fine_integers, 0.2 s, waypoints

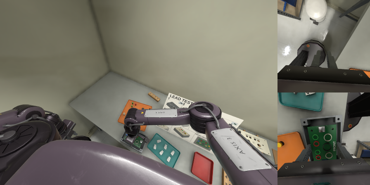R 270 117 55, 0 0 -100, -99 11 0, 75. L 131 449 159, 0 0 -100, 99 12 0, 19. Base. Head 20 50. Camera 125 31 755, 60 22 -77, 34 -94 0
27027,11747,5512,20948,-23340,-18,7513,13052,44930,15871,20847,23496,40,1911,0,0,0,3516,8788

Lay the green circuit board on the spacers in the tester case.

27049,11709,5048,20991,-23394,39,6700,13051,44921,15874,20846,23496,65,1911,14,3,1,3510,8787
